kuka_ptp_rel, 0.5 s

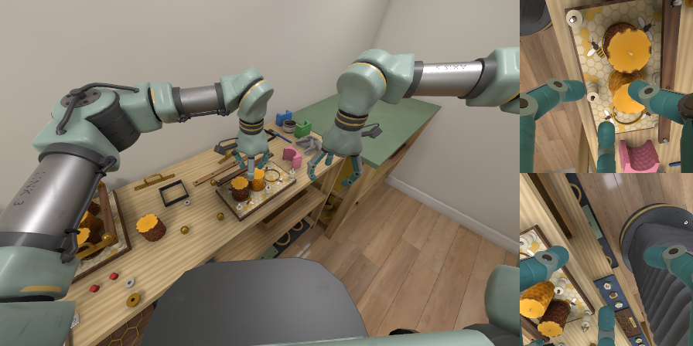R joints 121 45 -112 115 -100 99 52, 434 -221 206, 0 0 -100, -95 31 0, 77, tips 0 -47 146, 40 23 146, -40 23 146. L joints 100 11 -91 89 -121 113 99, 501 -6 170, 6 4 -100, 54 84 6, 46, tips 0 31 147, 27 -15 146, -26 -15 147. Torso joints 332. Base. Head -4 45. Camera 107 -7 549, 70 -4 -71, -6 -100 0

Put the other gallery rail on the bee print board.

R: PTP_REL {A1 -9.90, A2 -16.80, A3 1.25, A4 -18.32, A5 -0.47, A6 -5.18, A7 -7.43}
R: GRIP(78.0)
L: PTP_REL {A1 4.00, A2 10.20, A3 -5.01, A4 9.42, A5 6.03, A6 -5.31, A7 -41.59}
